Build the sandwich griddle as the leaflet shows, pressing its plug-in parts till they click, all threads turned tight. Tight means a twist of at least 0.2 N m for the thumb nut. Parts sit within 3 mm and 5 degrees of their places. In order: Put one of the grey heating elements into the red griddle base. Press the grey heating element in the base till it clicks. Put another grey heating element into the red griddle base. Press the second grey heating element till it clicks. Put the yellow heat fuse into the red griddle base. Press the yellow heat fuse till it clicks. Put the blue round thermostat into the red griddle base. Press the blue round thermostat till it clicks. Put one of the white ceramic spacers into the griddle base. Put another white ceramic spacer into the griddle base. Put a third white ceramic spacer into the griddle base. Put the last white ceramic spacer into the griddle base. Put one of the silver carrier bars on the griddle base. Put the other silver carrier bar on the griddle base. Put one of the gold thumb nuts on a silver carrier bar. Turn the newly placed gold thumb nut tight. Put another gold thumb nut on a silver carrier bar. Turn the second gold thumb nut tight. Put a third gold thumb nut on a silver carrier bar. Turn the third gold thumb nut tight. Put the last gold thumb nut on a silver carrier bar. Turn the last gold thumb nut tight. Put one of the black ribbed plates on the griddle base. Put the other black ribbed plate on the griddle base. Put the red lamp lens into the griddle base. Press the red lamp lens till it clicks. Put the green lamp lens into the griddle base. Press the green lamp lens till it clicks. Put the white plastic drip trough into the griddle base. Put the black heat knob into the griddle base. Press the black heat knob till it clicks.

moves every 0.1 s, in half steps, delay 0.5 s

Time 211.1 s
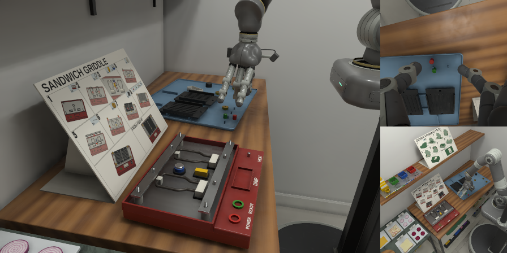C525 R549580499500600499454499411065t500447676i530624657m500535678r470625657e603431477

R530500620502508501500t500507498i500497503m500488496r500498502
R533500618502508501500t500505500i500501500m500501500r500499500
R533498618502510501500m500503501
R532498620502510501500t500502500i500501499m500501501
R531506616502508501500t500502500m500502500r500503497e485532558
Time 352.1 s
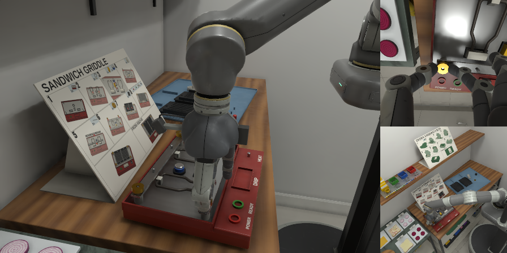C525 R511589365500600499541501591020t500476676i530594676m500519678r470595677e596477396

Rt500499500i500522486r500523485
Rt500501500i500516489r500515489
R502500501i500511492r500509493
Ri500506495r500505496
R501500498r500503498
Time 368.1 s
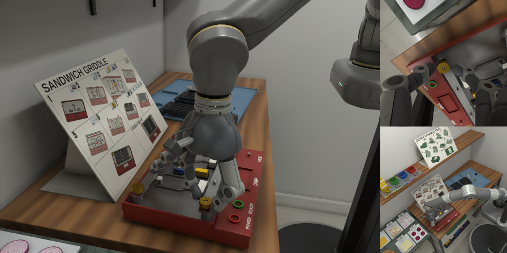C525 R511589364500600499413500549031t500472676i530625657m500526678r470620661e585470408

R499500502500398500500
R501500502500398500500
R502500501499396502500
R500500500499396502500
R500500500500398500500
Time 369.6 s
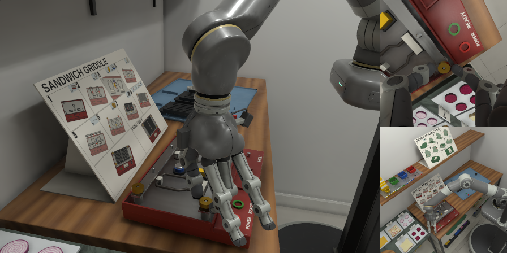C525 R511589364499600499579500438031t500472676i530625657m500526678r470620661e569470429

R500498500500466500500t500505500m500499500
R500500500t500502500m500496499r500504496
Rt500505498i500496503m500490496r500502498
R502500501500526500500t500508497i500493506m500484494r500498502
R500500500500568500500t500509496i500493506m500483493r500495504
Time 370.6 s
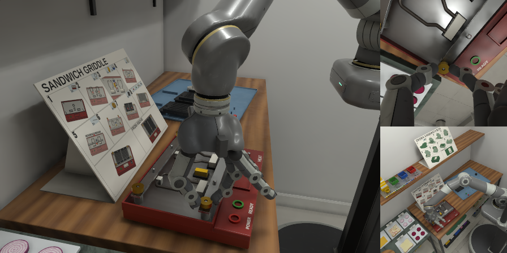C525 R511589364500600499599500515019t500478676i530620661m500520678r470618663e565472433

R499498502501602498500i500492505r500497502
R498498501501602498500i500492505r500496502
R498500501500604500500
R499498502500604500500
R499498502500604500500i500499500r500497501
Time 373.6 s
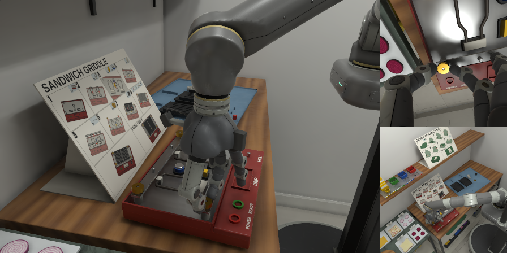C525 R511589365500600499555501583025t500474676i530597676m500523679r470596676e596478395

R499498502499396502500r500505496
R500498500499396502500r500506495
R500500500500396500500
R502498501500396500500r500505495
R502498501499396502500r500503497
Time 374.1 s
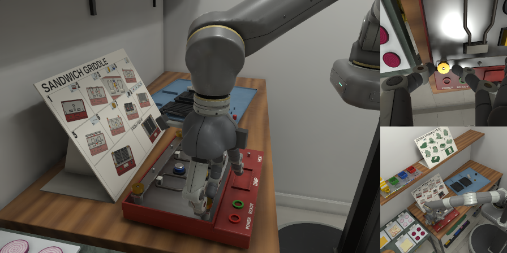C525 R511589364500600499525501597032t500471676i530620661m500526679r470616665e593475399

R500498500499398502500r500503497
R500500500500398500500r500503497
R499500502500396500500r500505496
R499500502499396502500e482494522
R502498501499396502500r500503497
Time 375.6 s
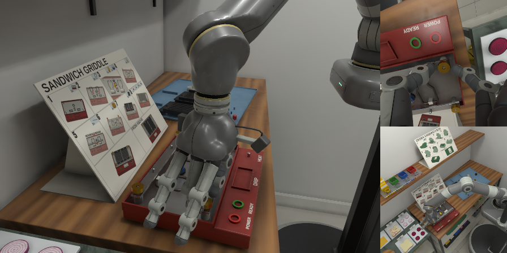C525 R511589364499600499462499407032t500471676i530624657m500526679r470625656e575468421

R500500500502396501500
R500500500499396502500e487504517
R500500500499396502500
R500502500500396500500t500508500m500494499
R500502500500398500500t500510500
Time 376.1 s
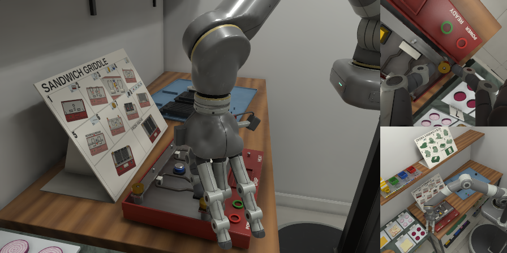C525 R511589365500600499557499418032t500471676i530624657m500526679r470625656e569470428

R499500502500422500500t500505500m500494500
R500498500500464500500t500499500m500495500
Rt500503499i500499501m500495498r500498502
R500502500500502500500t500508497i500494505m500490496r500493506
R500500500500528500500t500511496i500493506m500485494r500493506
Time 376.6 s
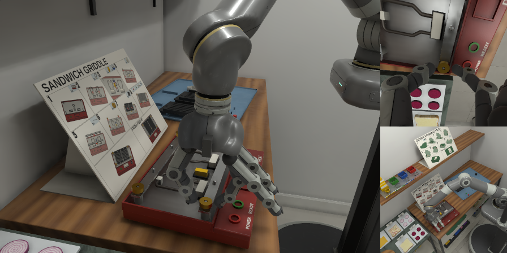C525 R511589364500600499600500504026t500474676i530624657m500524678r470625656e565472433

R500500500500568500500i500492506r500492506
R500500500500594500500t500510497i500492506m500485494r500492506
R500500500500604500500i500492506r500492506
R500500500500604500500i500492505r500492505
R500500500501604498500i500492505r500492505
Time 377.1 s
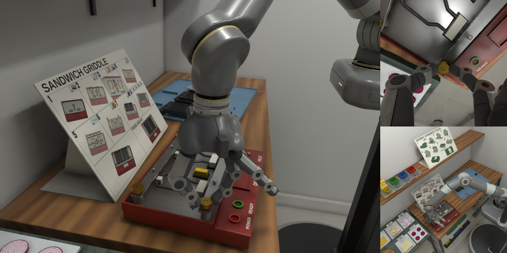C525 R511589365500600499596500527019t500478675i530621660m500520678r470621660e564472433

R500500500499604498500i500492505m500484494r500492505
R500500500500604500500i500492505r500492505
R499500502500604500500i500493504r500492504
R498500499500604500500e522494473
R498500501501604498500r500496502
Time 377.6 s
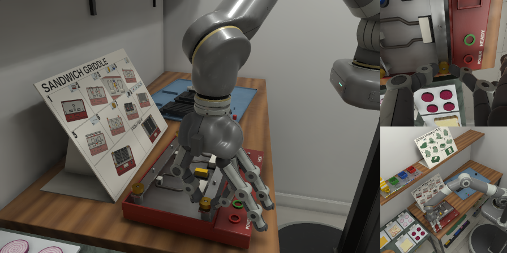C525 R511589364500600499580500440018t500479675i530608669m500520678r470609669e569470428

R499500502501602498500i500498500r500496501
R499500502500602500500
R498500501500604500500i500498501r500498501
R498500501498604499500i500498501
R499500502498604499500
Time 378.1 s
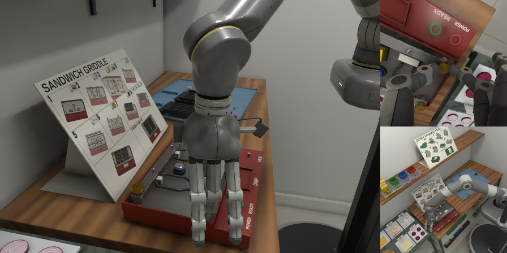C525 R511589364500600499493499400018t500479675i530599675m500520678r470598675e574469421

R499500502500604500500
R499500502501602498500e525508467
R499500502501602498500
R499500502500604500500
R499500504500604500500
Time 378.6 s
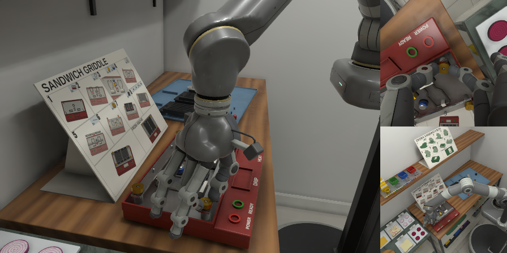C525 R511589364500600498408499461017t500479676i530595676m500520678r470595676e580468415

R501500502501604498500
R499500502501604498500
R499500502500604500500t500510496m500486495
R501500502500602500500
R501502502501604498500
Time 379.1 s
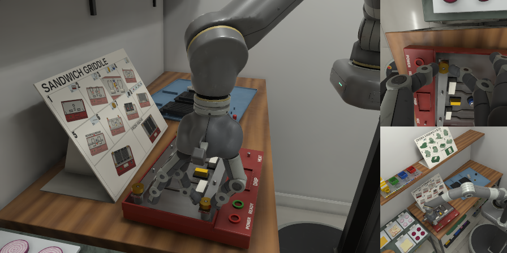C525 R511589364500600499412500547017t500479676i530595676m500519677r470594677e586470407

R502506501501604498500t500504499m500494498
R502506499501604498500t500497501m500504501
R503508497501580498500t500494502m500506502
R503510497501538498500t500492502m500508502
Rt500493501m500508502
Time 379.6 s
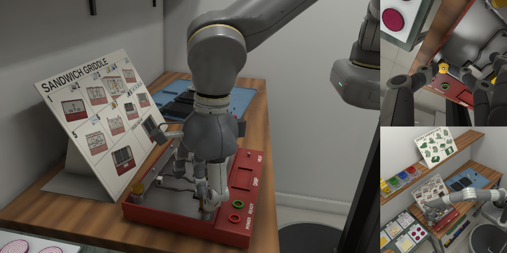C525 R511588365500600498491502600013t500480675i530595676m500517677r470594677e592474400

Rt500493501i500508496m500509502r500509496
Rt500494500i500517491m500507501r500517491
Rt500497500i500517490m500503500r500517490
R499498502500492500500i500516489m500501500r500515490
R499498502499454502500i500514490r500514490
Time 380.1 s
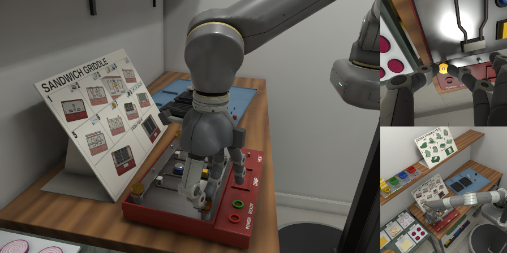C525 R511588365500600499556501583019t500477675i530595676m500520677r470594677e595478396

R500500500499414502500i500511492r500511491
R502500501500396500500i500506495r500507494
R500498500500394500500i500502498e481484524
R500498500499394502500i500502498
R500498500499394502500
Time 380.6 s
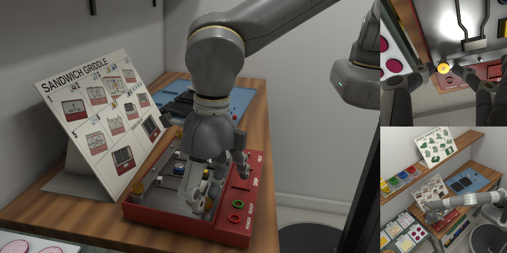C525 R511589364500600499549501587032t500471676i530616664m500527678r470615665e594476397

R499498502499394502500
R499500502500394500500
R502500501500394500500
R502500501499394502500i500503497
R499500502499396502500
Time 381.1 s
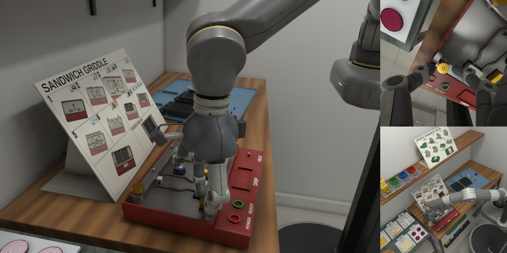C525 R511589364500600499454501589032t500471676i530622659m500527678r470624657e588472404

R499500502500402500500t500498500m500501500
R500506500500440500500
R500510500500480500500
hold
hold
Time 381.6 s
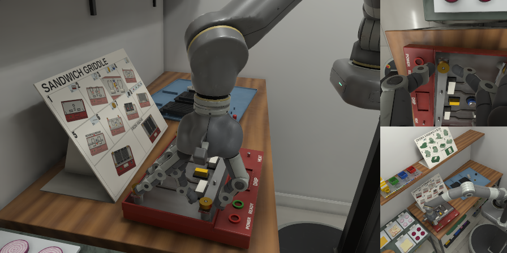C525 R511589364500600499400500507032t500471676i530622659m500527678r470624657e582469412

hold
hold
Rt500504500i500503498m500496500
Rm500497500
Rt500509497i500500499m500487496r500498502
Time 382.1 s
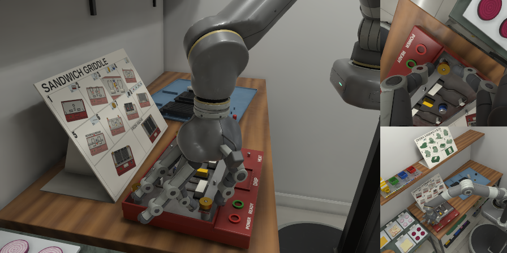C525 R511590364500600499405500470035t500470676i530622659m500528678r470624657e580469414

Rt500503500i500501499m500497500r500501499
Rt500504501m500501501
Rt500505499i500500501m500491497r500499500
Rt500519493i500494505m500470487r500494505
Rt500522490i500493506m500465483r500493506
R500500500500504500500i500490508r500492506
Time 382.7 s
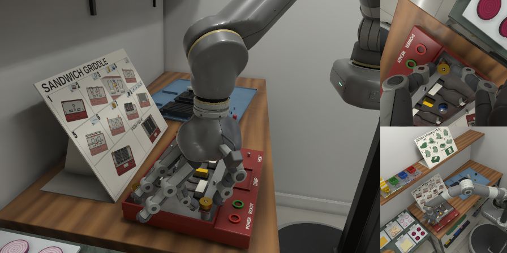C525 R511590364500600499405500470023t500475675i530623658m500521677r470624658e580469414

R502498501500524500500t500524489i500494505m500464481r500492506
R502498501500548500500t500526487i500496503m500460478r500492506
R501498498500558500500i500497502m500461478r500492505
R501498496500558500500t500521491i500497502m500469485r500492505
R499498496500558500500t500522490m500467483r500492505
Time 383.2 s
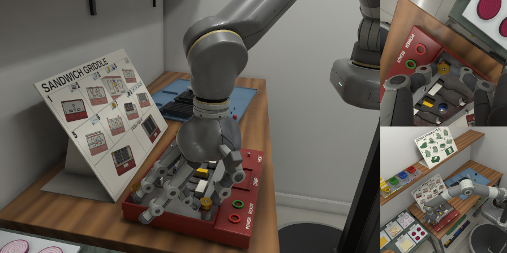C525 R511590365500600499405500470019t500478675i530616665m500520677r470618662e580469414

R499498496498560499500t500525488m500463480r500492505
R501498498498560499500t500528486m500459476r500491504
R501498498500554500500r500494503e516508479
R501498498500534500500r500495502
hold
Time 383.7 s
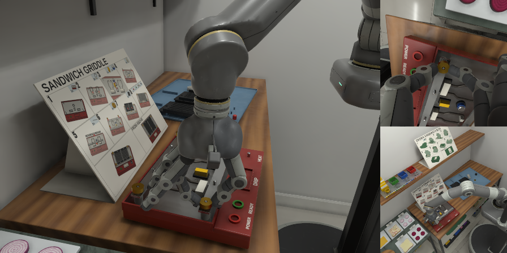C525 R511590365500600499401500516017t500478675i530608670m500518676r470606670e583470410

hold
Rt500521490m500467483
Rt500507497m500488496r500501500
Rt500499500m500501500
R498498499501502498500t500498500m500502500
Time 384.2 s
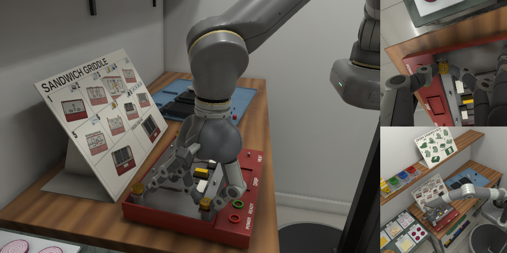C525 R511590365499600499417500555017t500478674i530608670m500518676r470596676e586471407

Rt500497500m500503500
Rt500497500m500503500
Rt500497500
R502500501
R502498501i500507495m500502500r500513493
R500486500t500498501i500509493m500503501r500517490
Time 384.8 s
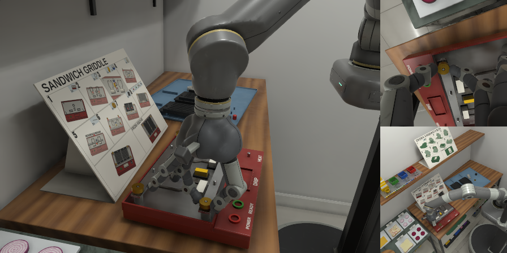C525 R511590364500600499417501556022t500476675i530608670m500521677r470596676e586471407

R499472502t500497501i500508494m500504501r500516490
R502458509i500509493r500515489
R503450519500502500500i500509493r500512490
R505460545500506500500r500509493
R510480573500512500500r500505496
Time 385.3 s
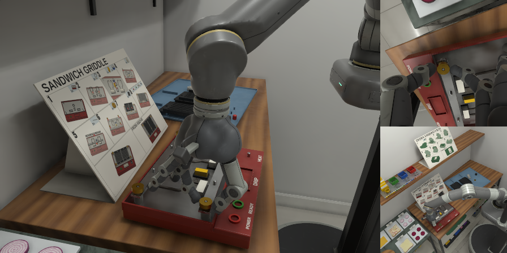C525 R511590364500600499417501556029t500473675i530611668m500525677r470603673e586471407

R511494600500516500500i500503497m500501500
R512498617501520498500
R514498626501522498500
R514500626501522498500i500504497
R514500626502522499500
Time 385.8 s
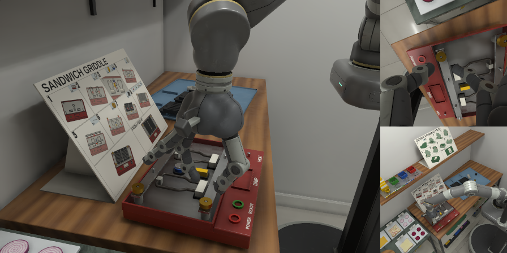C525 R512579372500600499419500559034t500470676i530622659m500528678r470623658e589461413

R514500626502522501500i500502498e509470537
R515498624500522500500
R514498626502522499500
R514500626502522499500
R515500624501520498500
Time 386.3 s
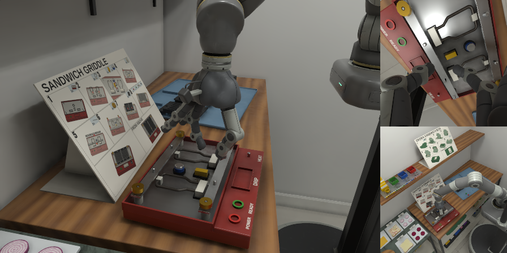C525 R516579404500600498432501573035t500470676i530624658m500528678r470624657e592449427

R513500623500520500500
R514500626502522501500
R514500626502522499500
R515500624502522499500
R513500623500522500500
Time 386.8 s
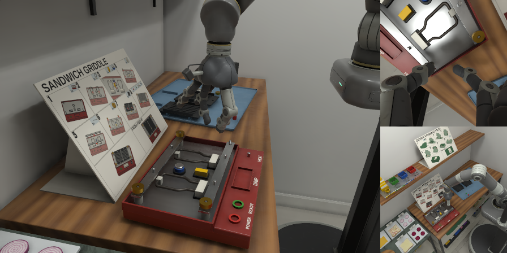C525 R519579439500600499449501586035t500470676i530625657m500529678r470624657e592442439

R515500624500522500500
R515498624502522499500
R514500626502522499500e478510538
R512500625502520501500e475514541
R514500626502522501500
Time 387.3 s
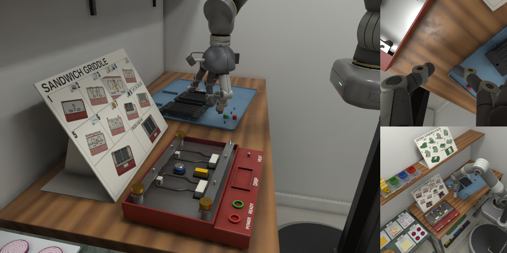C525 R523579474500600499468501595035t500470676i530625657m500529678r470624657e589440452

R514500626500522500500
R514500626500522500500
R512500625502522501500
R515500624502522501500
R515500624502520501500
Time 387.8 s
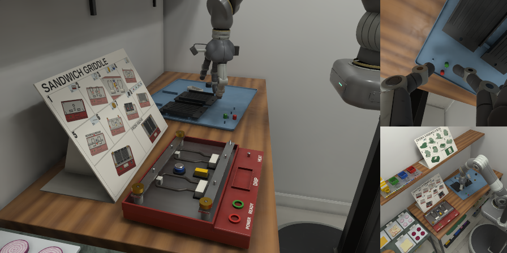C525 R527579508500600499488501599035t500470676i530625657m500529678r470624657e583443465

R515500624502520501500
R514510620502520501500
R512522611502518501500
R510540587502514501500
R506552562502508501500
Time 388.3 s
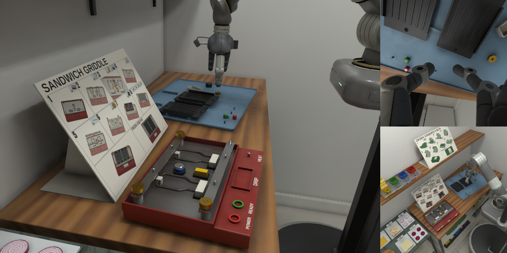C525 R531579543500600499509501600035t500470676i530625657m500529678r470624657e575450482

R503546536
R501532519
R500516506
hold
hold
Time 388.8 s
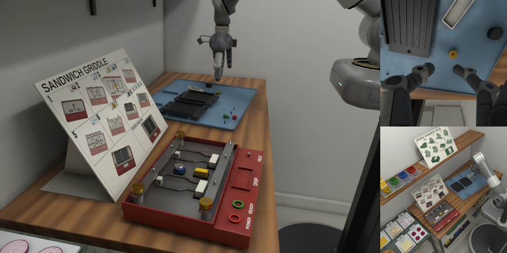C525 R534586572501600499525500597035t500470676i530625657m500529678r470624657e568463499

hold
hold
hold
hold
R501500498
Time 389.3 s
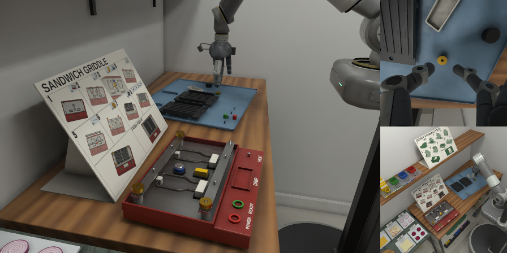C525 R535592576500600500525500597035t500470676i530625657m500529678r470624657e567466502

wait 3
R500512500
R500526500499502502500
R501538498
R502542499e485524509
R502536501e486524507
R500528500500500500500
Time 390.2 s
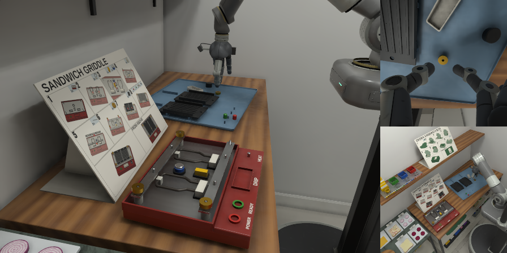C525 R535592575500600500525500597035t500470676i530625657m500529678r470624657e567466502

R502516501
hold
Rt500504500m500497500
Rm500496500
Rt500504500
